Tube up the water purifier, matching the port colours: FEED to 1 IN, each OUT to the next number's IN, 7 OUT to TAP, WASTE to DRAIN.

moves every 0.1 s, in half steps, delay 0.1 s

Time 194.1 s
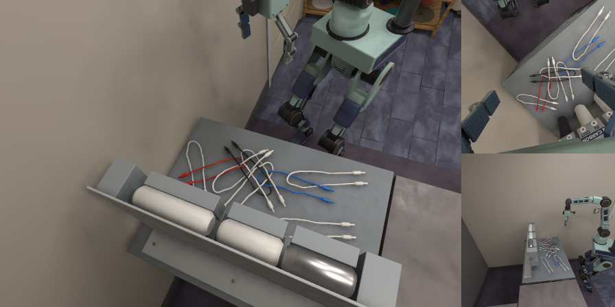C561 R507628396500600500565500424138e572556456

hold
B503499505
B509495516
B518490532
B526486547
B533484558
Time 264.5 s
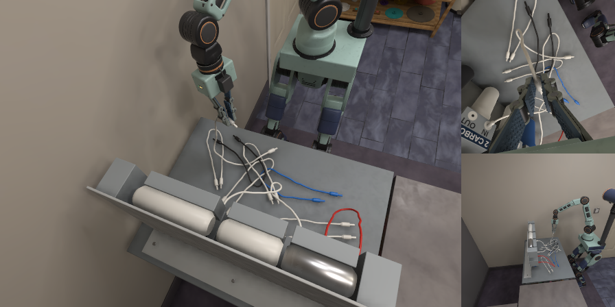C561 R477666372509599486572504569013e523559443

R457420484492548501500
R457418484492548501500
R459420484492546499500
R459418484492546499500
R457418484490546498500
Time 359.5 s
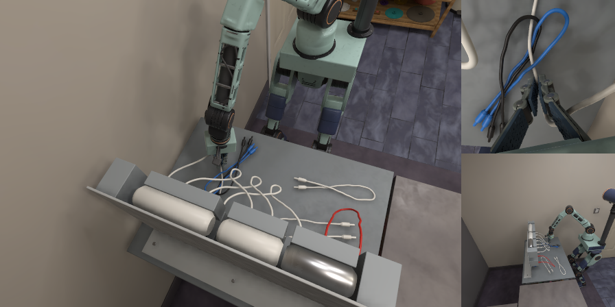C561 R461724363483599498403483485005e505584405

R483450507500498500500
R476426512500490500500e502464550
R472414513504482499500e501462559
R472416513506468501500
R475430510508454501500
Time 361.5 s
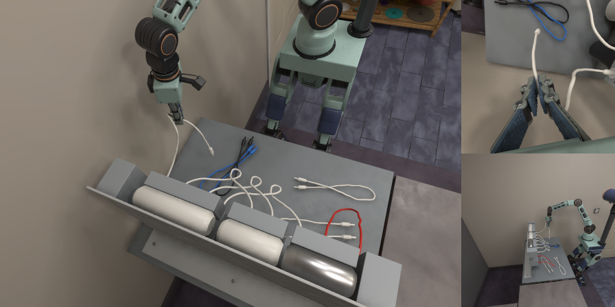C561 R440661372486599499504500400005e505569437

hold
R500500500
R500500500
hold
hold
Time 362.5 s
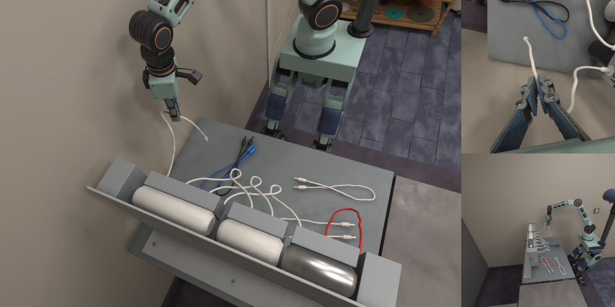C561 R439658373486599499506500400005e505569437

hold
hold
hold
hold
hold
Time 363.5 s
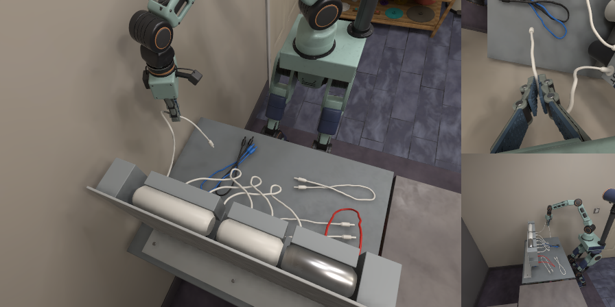C561 R439658373486599499506500400005e505569437

hold
hold
hold
hold
hold
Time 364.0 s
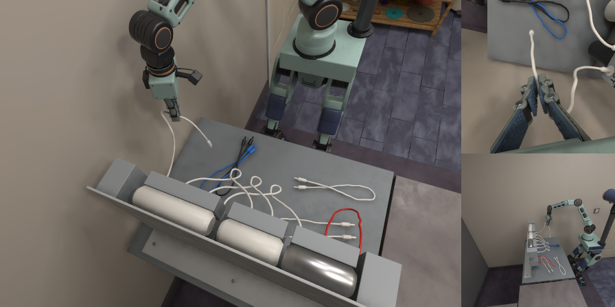C561 R439658373486599499506500400005e505569437

hold
hold
hold
hold
R502522510502490500500e492504511
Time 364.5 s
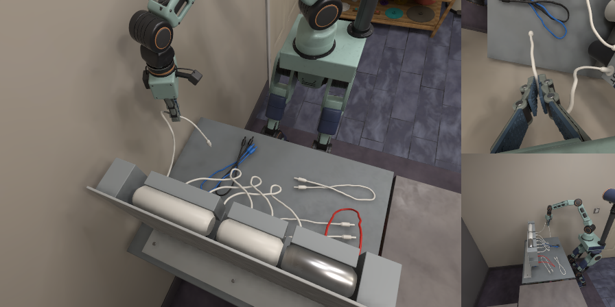C561 R439658373486599499506500400005e505569437

R503546522504478497500
R503568532503468495500
R506578536505458493500
R503584532505452493500
R499586522505452493500
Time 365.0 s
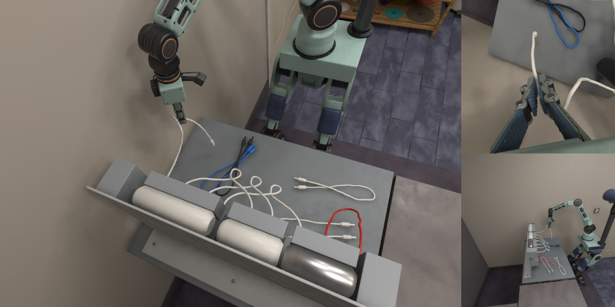C561 R440669378489599499524502403005e501571441

R497584507503452493500
R493582493503452493500e445550500
R489582479503452493500e440560491
R485584470503452493500e442568481
R486590460501458496500e447574472
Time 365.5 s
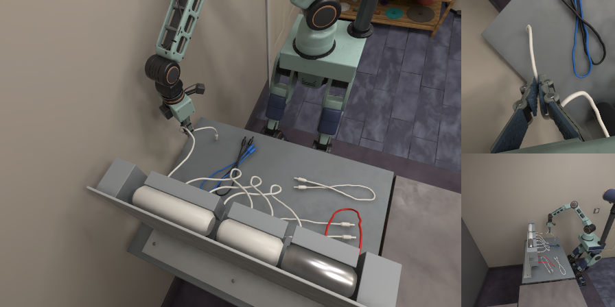C561 R438695380497600500569502427005e487583441

R483592458500468498500
R482588460498482500500
R484582462
R487564472
R491544479
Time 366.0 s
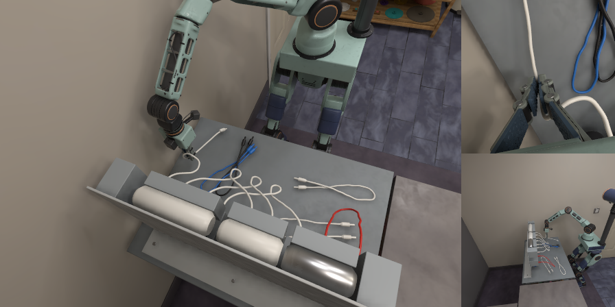C561 R434719369500600500585500447005e475604431

R496522490
hold
R500498500
hold
hold
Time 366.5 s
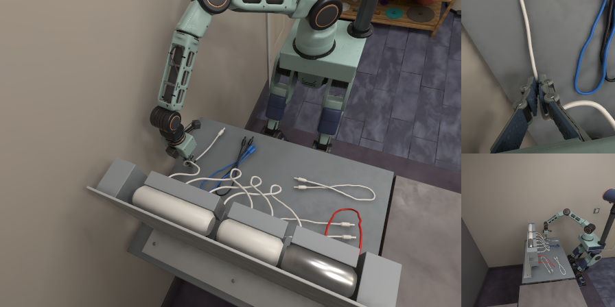C561 R433725366499600500585500447005e474608428

hold
hold
hold
hold
R500500500500500500519
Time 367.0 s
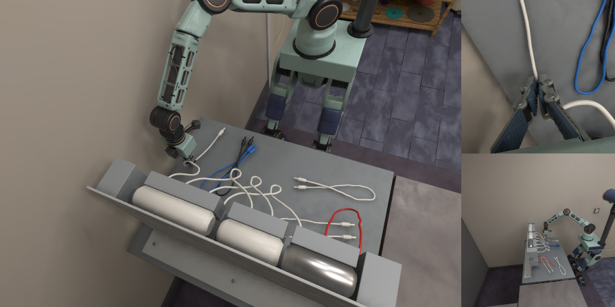C561 R433725366500600500585500447005e474608428

hold
hold
hold
hold
hold
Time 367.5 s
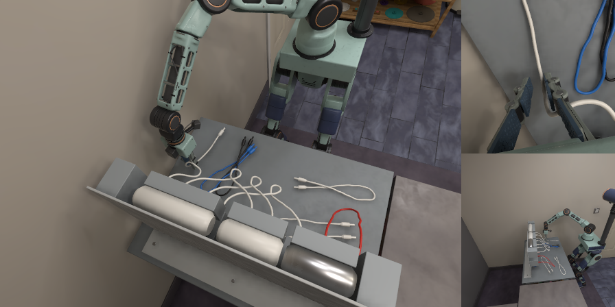C561 R433725366500600500585500447024e474608428

hold
hold
hold
R500470500
R502440500
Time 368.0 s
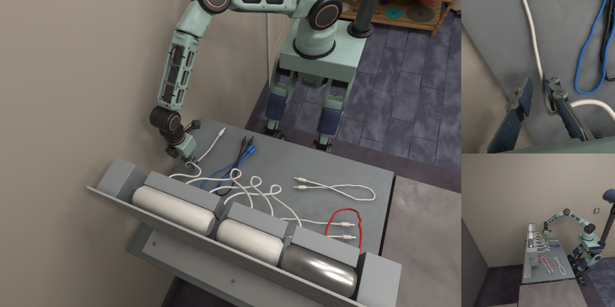C561 R433725366500600500585500447024e474608428

R507418505e515456520
R514412512
R521412521
R528426524502500498500
R519458515
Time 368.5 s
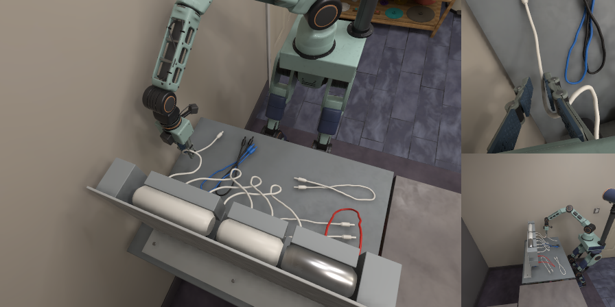C561 R436704369499600499585500447024e480594434

hold
hold
hold
hold
hold
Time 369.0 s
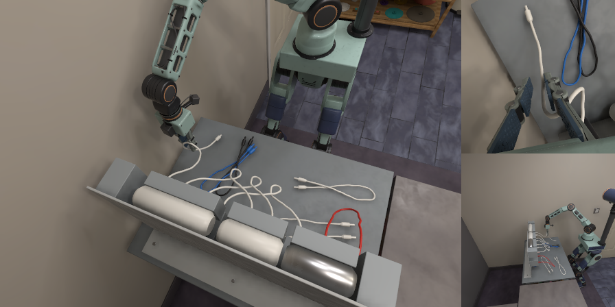C561 R438699371500600500585500447024e482590436

hold
hold
R508498527500500500503
R518498552500504500500
R521496559502518500500
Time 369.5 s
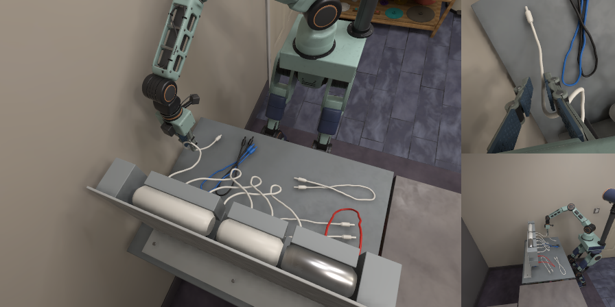C561 R438699371500600500585500447024e483589437

R520498550504534497500e518476524
R514502536506548497500e513484508
R510502523508556497500e511490492
R510502515508558499500e509492482
R508502515508558499500
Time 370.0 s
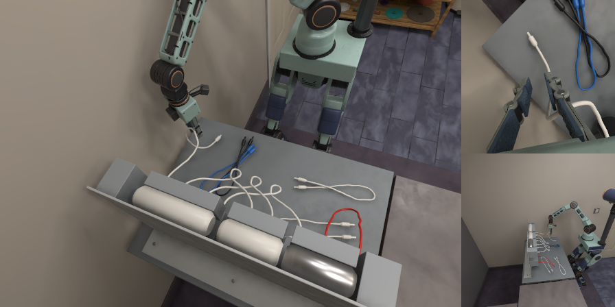C561 R443699384502600503561501421027e488583442

R508502515508558499500
R508502513510558500500
R508502513510558500500
R508502513510558502500
R508504511510558502500
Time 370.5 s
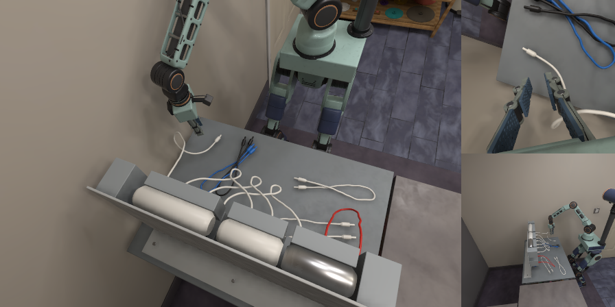C561 R446699388506599509510509401027e490581437

R511504508510558502500e506500485
R510504511511556504500e506500487
R510504511511556504500e507498483
R511506508513558506500e509498478
R511506508513558506500
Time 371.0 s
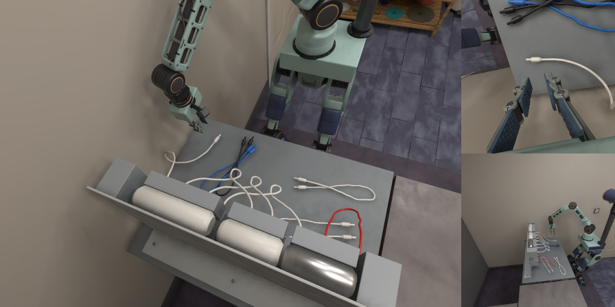C561 R448700391509598515457518411027e493580432

R511506508511556506500
R509506509511558508500
R511508506513556508500
R511508504513556508500
R511508506516556510500
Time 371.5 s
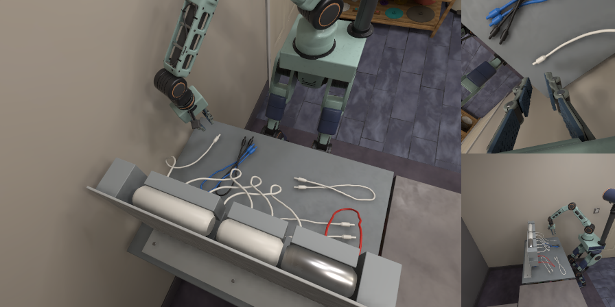C561 R451702393512597520419521445027e495581425

R511510506516556510500e503508479
R509512505514554512500
R507512503514554512500
R508514501516556512500
R506518501516554512500
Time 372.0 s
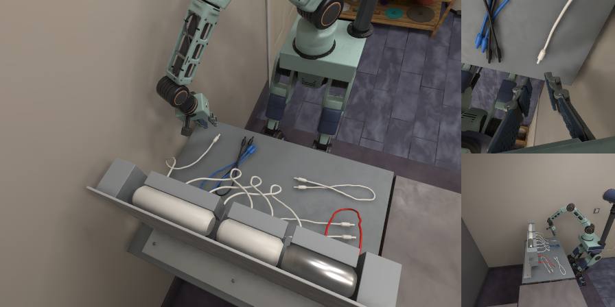C561 R454705395515595527401515502027e496583419

R502518500514550512500
R499516496512544512500
R499514494512534510500
R499512496507522507500
R498508498503510504500
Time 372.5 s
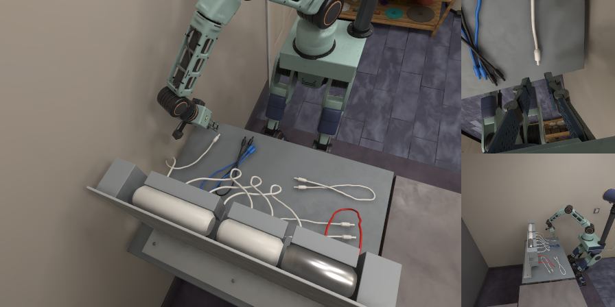C561 R455709394518593532411502546027e497587411

hold
R500500500500500500500
hold
hold
hold
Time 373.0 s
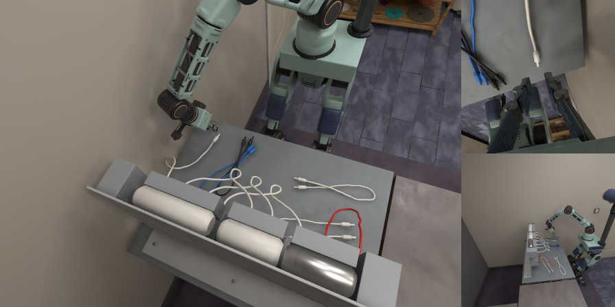C561 R454710394518593532413500550027e497588410

R493512495
R486524490500502500500e481524495
R486534490502510498500e475534494
R487534494502516498500
R491532497502514500500
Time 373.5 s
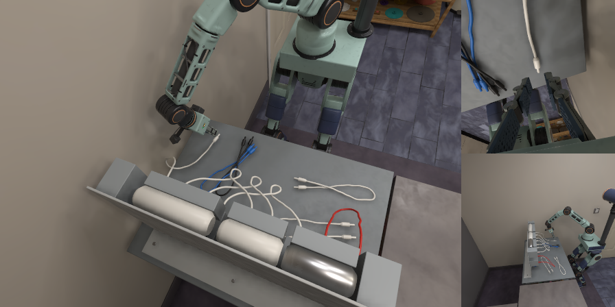C561 R453714393519593532414500551027e493593409

R498526498502508500500
R502514500
hold
hold
hold
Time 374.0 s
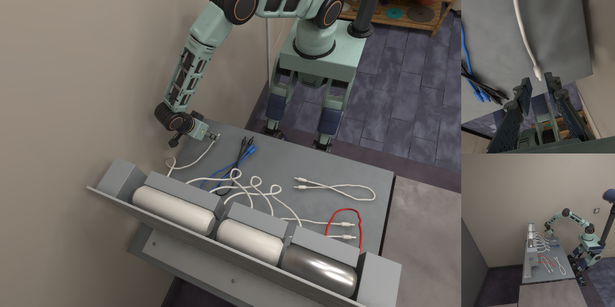C561 R452720392523592532419500558027e491598407

R503528504e509512478
R507552507e506526471
R509550507e497526482
R503534508
R503522504
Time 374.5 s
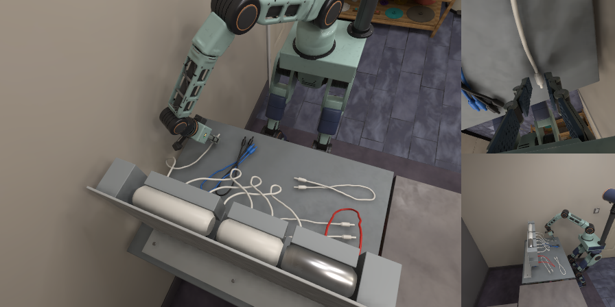C561 R453727393523592532419500558027e491602403

R502514502
hold
R502508500500500500490
R502508500500500500490
R502508500500500500490
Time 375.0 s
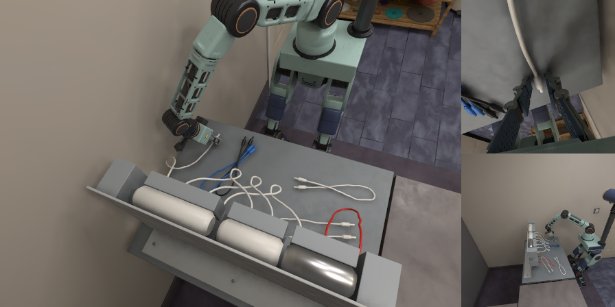C561 R453731394523592532419500558026e490604403

R500506502500500500482
hold
hold
hold
hold
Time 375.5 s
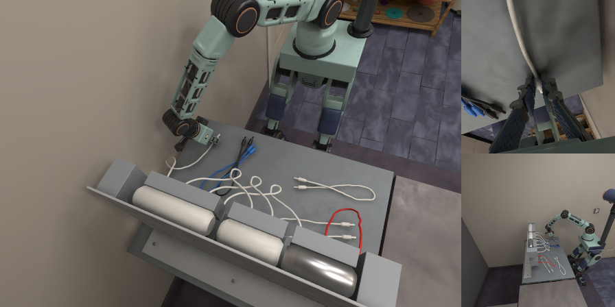C561 R453731394522592532419500558013e491604403

hold
hold
R499478496
R497450492500498498500
R498422490495488497500
